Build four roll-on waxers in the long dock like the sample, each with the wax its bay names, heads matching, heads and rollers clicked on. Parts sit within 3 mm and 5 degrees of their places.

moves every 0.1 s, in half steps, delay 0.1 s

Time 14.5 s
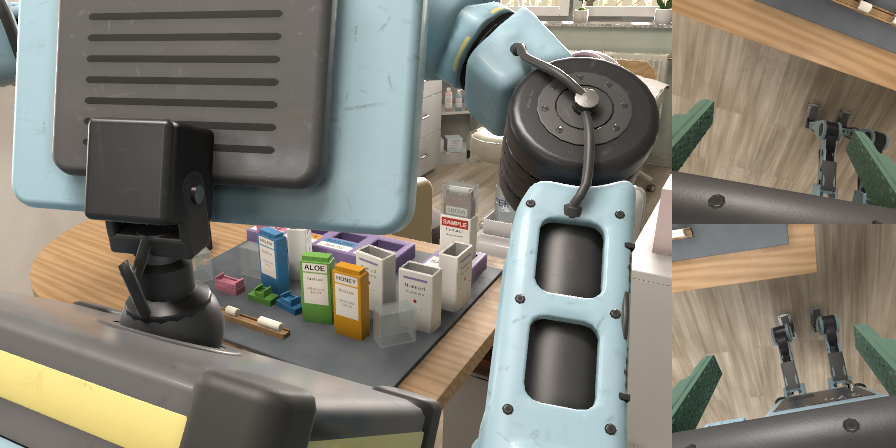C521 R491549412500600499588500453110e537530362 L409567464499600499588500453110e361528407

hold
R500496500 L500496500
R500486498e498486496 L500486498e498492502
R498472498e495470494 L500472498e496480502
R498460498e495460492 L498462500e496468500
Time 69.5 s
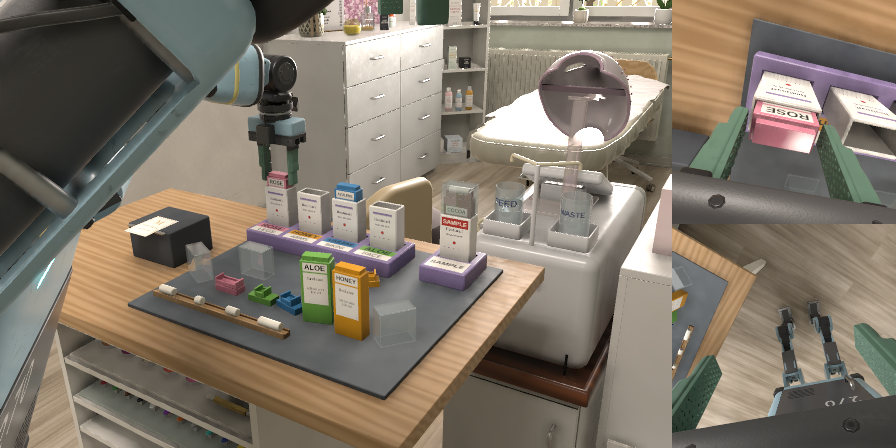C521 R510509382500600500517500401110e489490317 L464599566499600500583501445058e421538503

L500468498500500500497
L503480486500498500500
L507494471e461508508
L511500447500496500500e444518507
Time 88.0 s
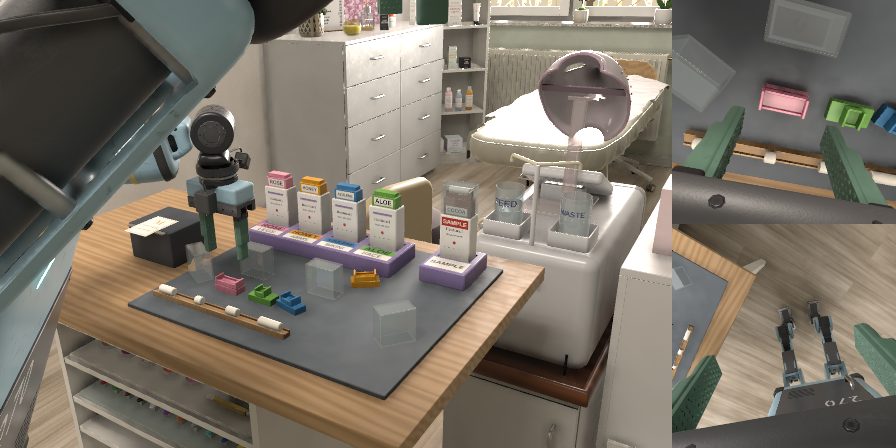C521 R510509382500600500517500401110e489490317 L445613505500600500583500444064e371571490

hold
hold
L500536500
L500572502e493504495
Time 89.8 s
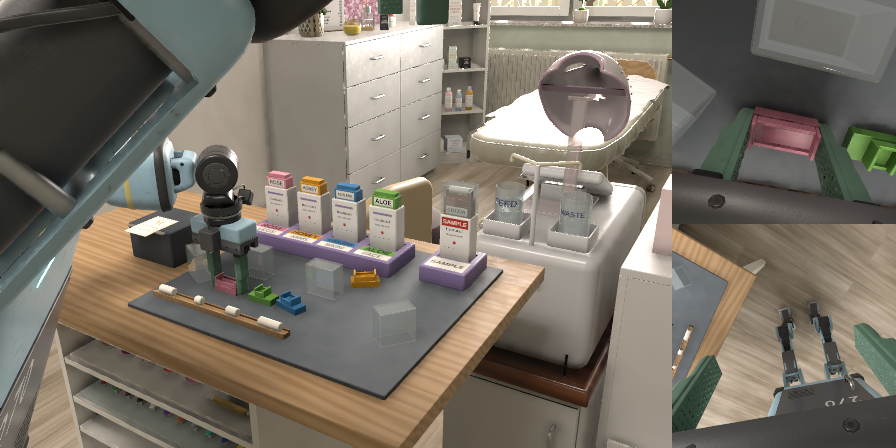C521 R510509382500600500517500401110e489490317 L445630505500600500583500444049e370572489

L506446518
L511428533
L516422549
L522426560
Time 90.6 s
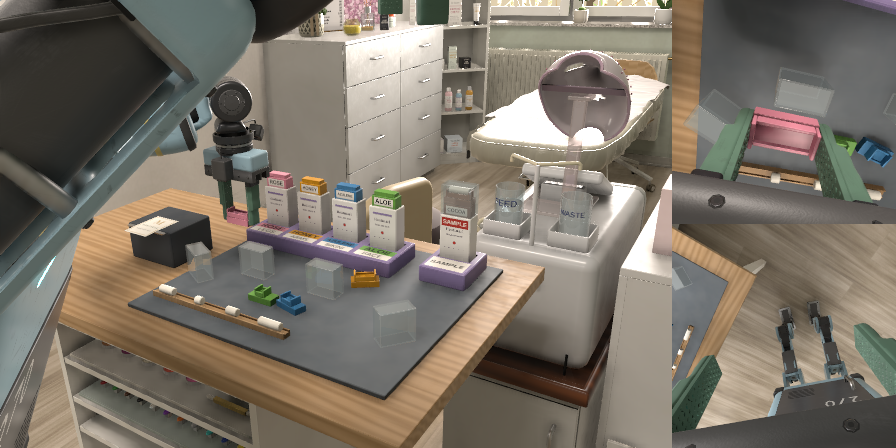C521 R510509382500600500517500401110e489490317 L451601525500600499583500444049e383561498

L526456582
L530474588
L530488592
L530498592
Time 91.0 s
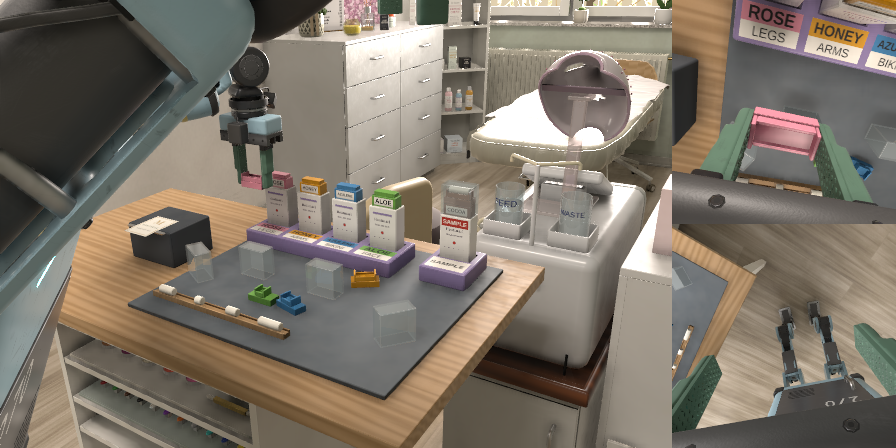C521 R510509382500600500517500401110e489490317 L456593541499600499583500444049e392553502

L528502584
L523502576
L520502562
L514502547
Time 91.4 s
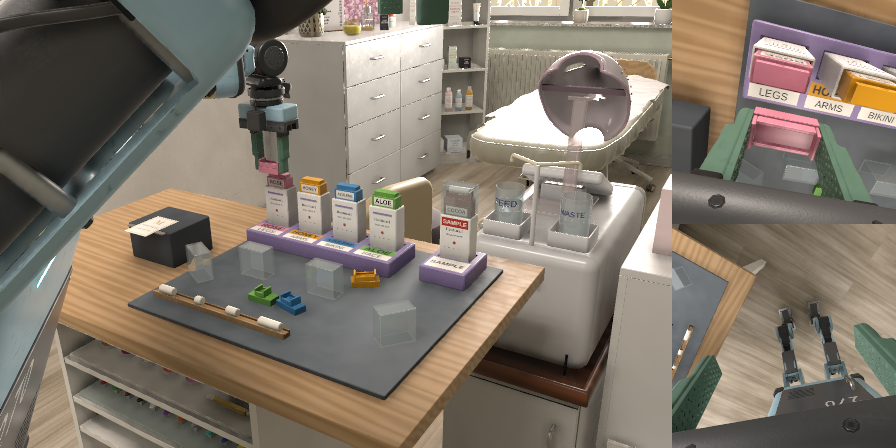C521 R510509382500600500517500401110e489490317 L462592561499600499583500444049e414536503

L509502529
hold
hold
hold
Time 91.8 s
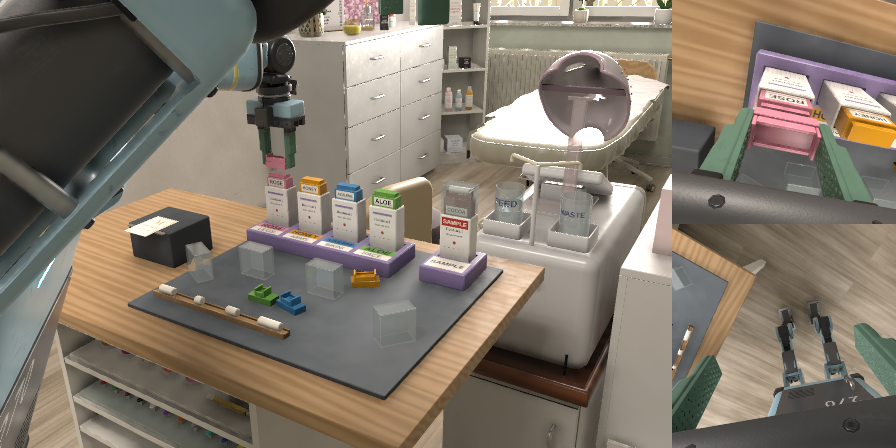C521 R510509382500600500517500401110e489490317 L464592566499600500583500444049e422535502

L500502500
hold
L500508500
L500516500
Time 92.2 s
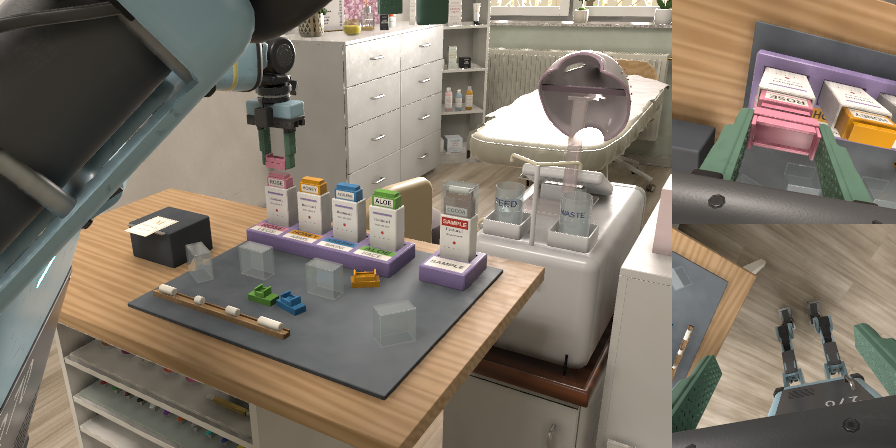C521 R510509382500600500517500401110e489490317 L464592566499600500583500444049e422536502

L500516500
L500512500
L500510500
L498510500
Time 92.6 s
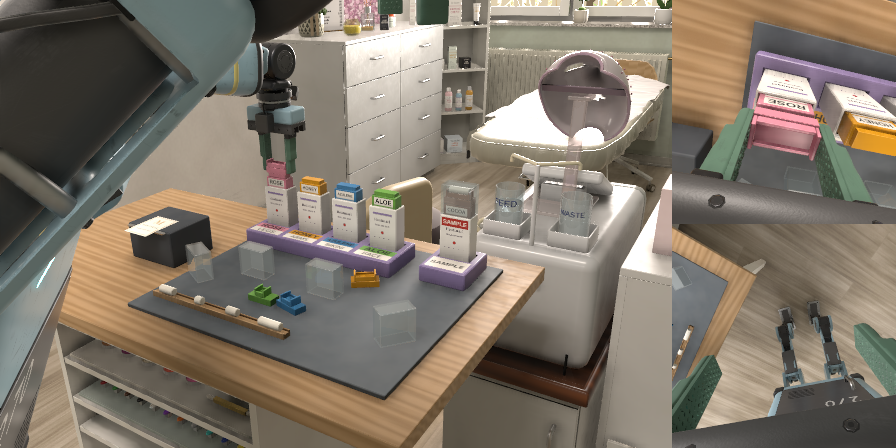C521 R510509382500600500517500401110e489490317 L464595566499600500583500444049e422537502

L498518500
L498526500
L498534500
L498540502
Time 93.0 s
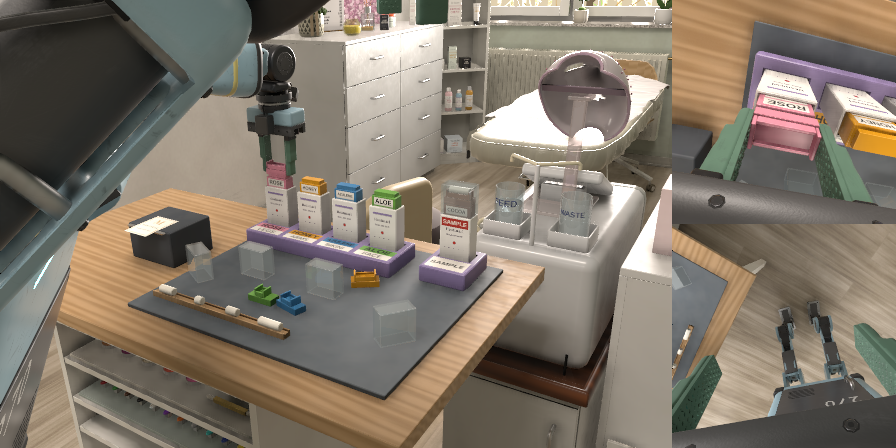C521 R510509381500600500517500401110e489490317 L464596566499600501583501444049e422537502

L498542502
hold
hold
hold
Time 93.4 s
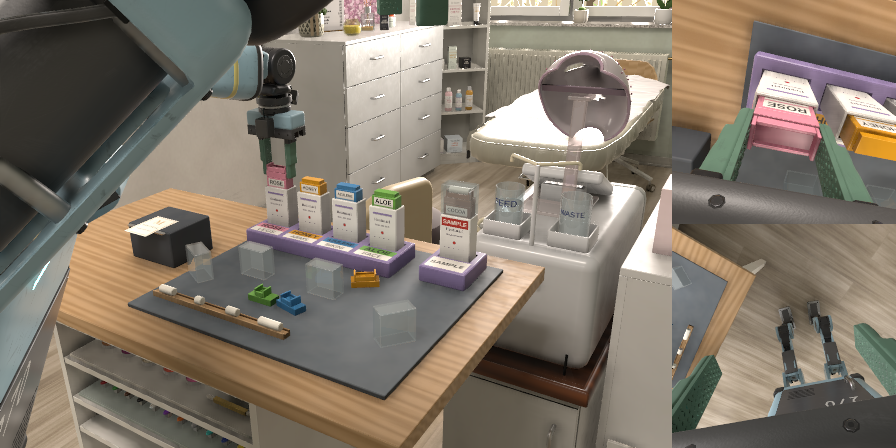C521 R510509381500600500517500401110e489490317 L464597566500600500583501444049e422537503

L498512502
L498496502
L498494502
hold
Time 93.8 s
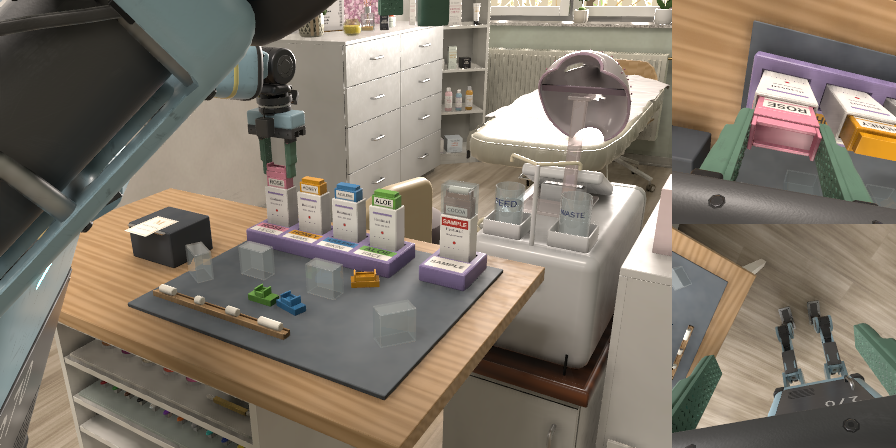C521 R510510382499600500517500401110e489490317 L464597566499600500583500444049e421537503

L500494498
hold
hold
hold
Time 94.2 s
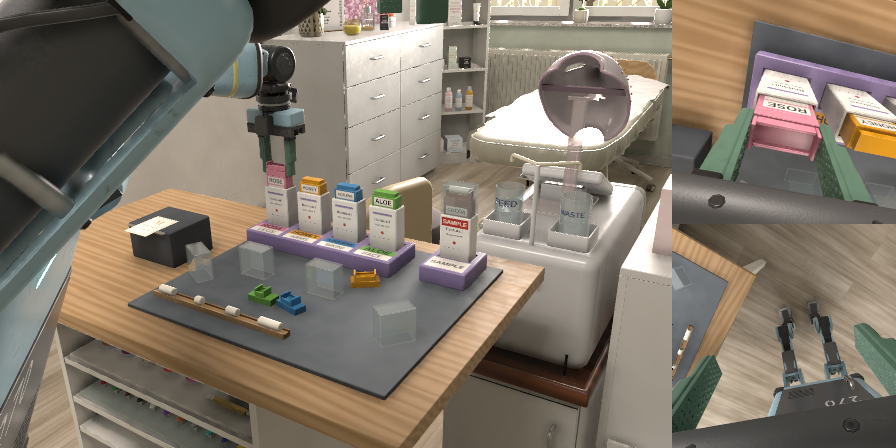C521 R510509382500600500517500401110e489490317 L464596566499600500583500444049e421537503

hold
hold
L500504498
L500506500
L500504500
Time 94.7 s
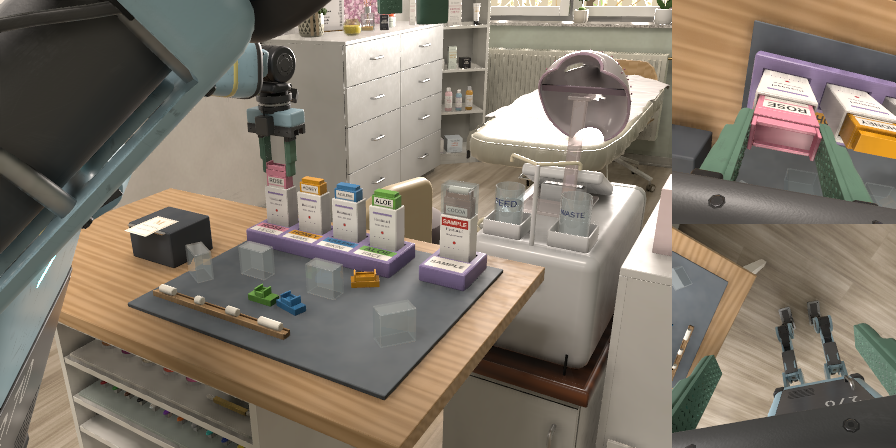C521 R510509382500600500517500401110e489490317 L464597566499600500583500444049e421537503

L500500500500500500510
L500500500500500500509
hold
hold
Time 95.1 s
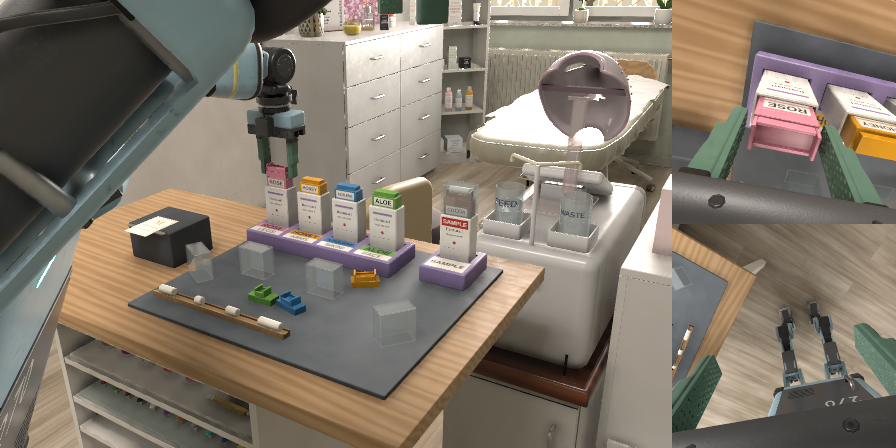C521 R510509382500600500517500401110e489490317 L464597566499600500583500444058e421537503

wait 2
L500484500
L500468500
L500464498
L500470498500498500506
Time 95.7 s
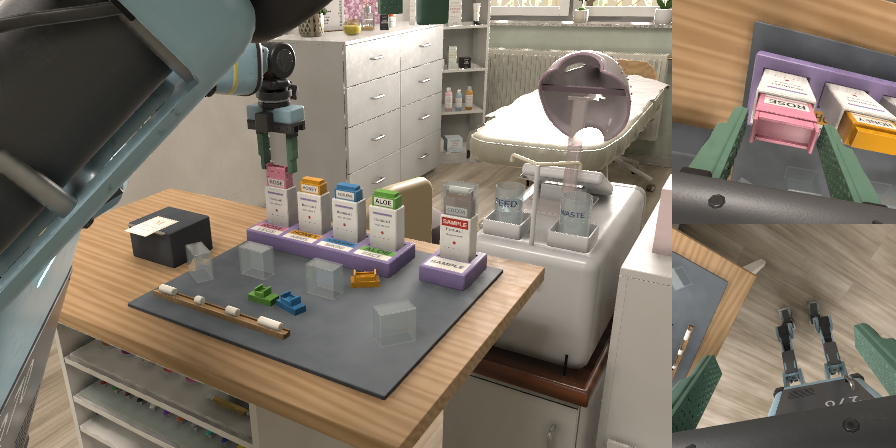C521 R510509382500600500517500401110e489490317 L464593566500600500583500445058e421535502

L507484489500496500500
L518496476500494500500e478506504
L534500451500486500500
L546500428500480502500
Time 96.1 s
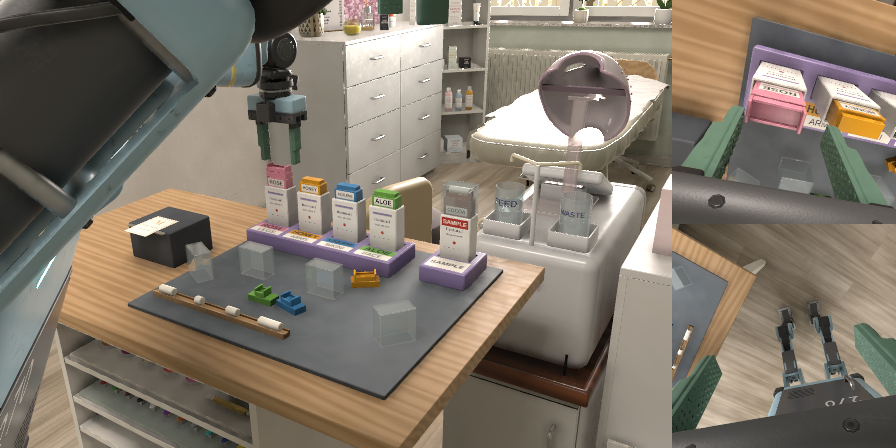C521 R510509382499600500517500401110e489490317 L466590562500600500586500448064e417536503

L556498413500478500500
L560500408500476500500
L560502410498474500500
L560504410498474500500
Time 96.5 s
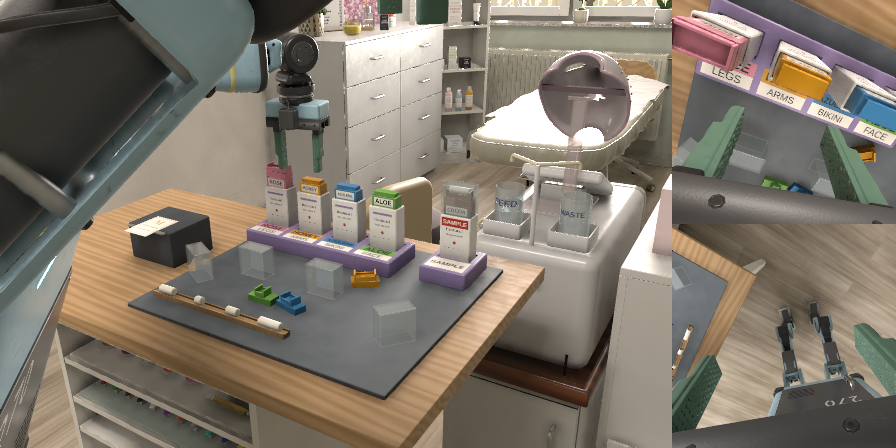C521 R510509382500600500517500401110e489490317 L479589544499600501593501464064e414535503

L558512410498474498500
L556526413498476498500
L553546421500478500500
L548564429500480500500e538504497
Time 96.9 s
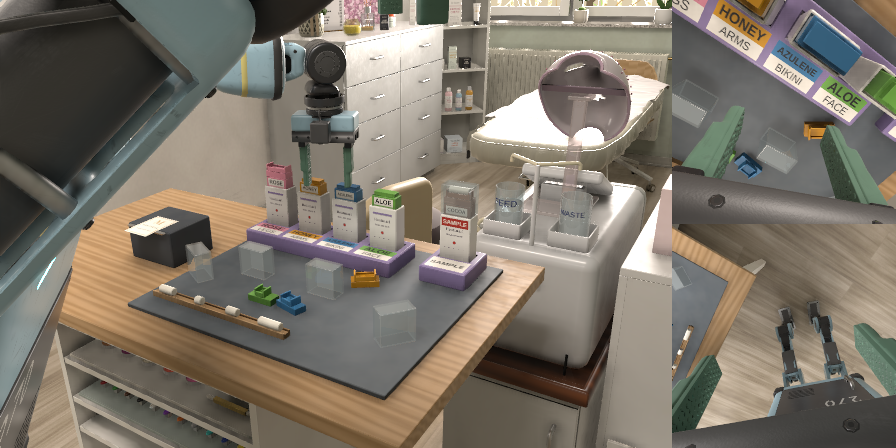C521 R510509382500600500517500401110e489490317 L492594525499600500598501482064e420533502

L544574434498482500500
L541574438498482498500
L534560449500486498500
L525544464500490500500
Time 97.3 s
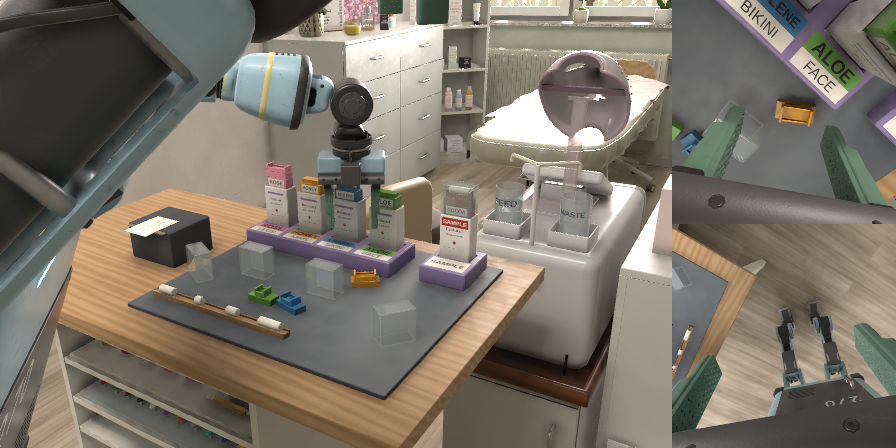C521 R510509382500600500517500401110e489490317 L501609510499600500600501496064e429534501

L514522481
L504506496
L500500502500500498500
hold
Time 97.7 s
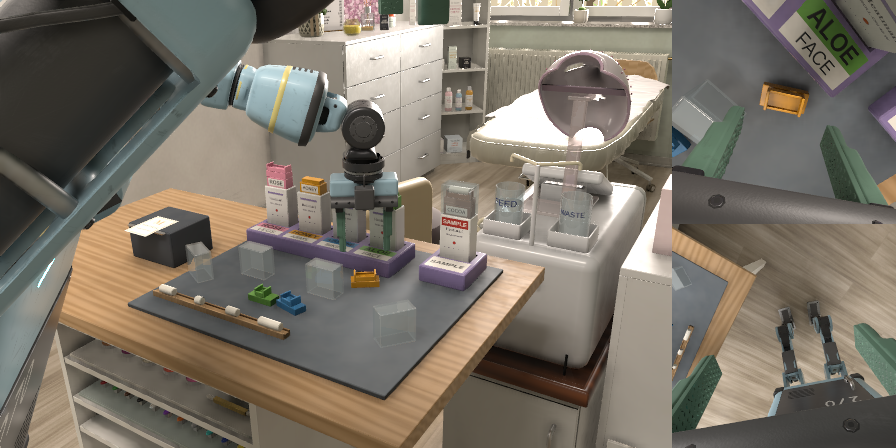C521 R510509382500600500517500401110e489490317 L504613507499600500600501499064e432534500

L500504500
L500534500
L500568502
L500574502
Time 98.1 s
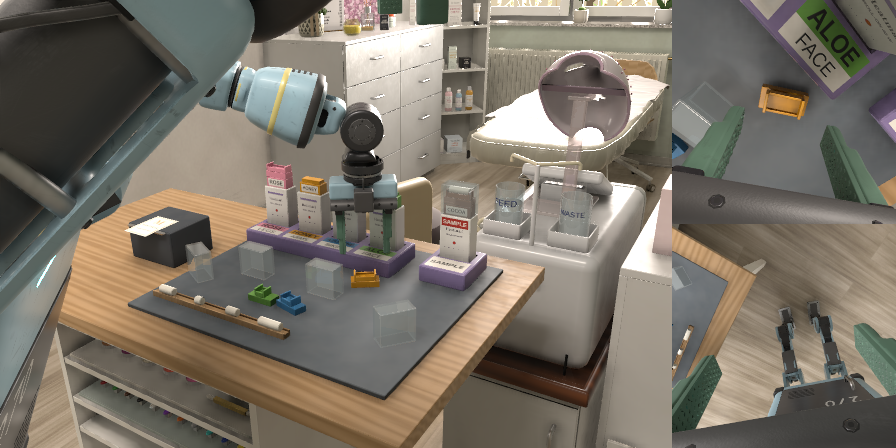C521 R510509382500600500517500401110e489490317 L504619507499600500600501499064e434536499

L500560500
L500536500
L498516500
hold
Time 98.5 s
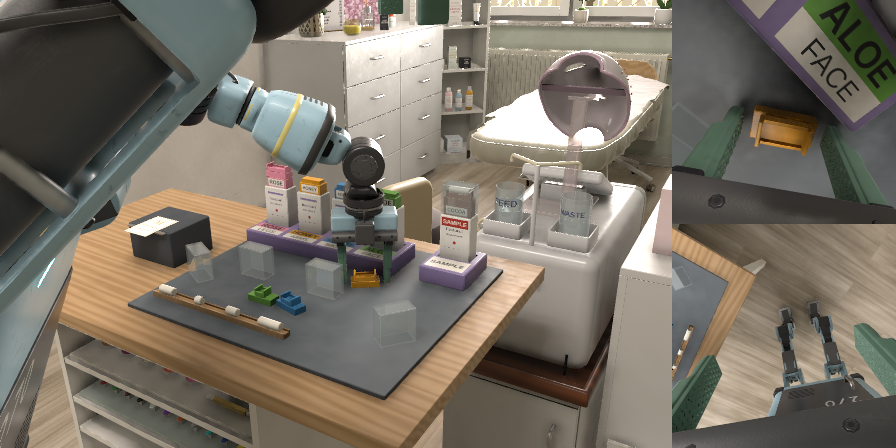C521 R510509382500600500517500401110e489490317 L504629507499600500600501499064e437539499

L500500500
L500500500500498500475
hold
hold
